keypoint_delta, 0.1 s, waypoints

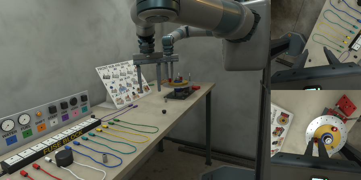R 219 264 1314, 0 100 0, 96 0 -27, 18. L 48 210 836, 0 100 0, -100 0 -1, 70. Base. Camera 394, -2 24 97, 100 9 0

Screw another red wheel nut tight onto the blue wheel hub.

R500502500490499503509499498 L499500499501501500501501500 B500500500
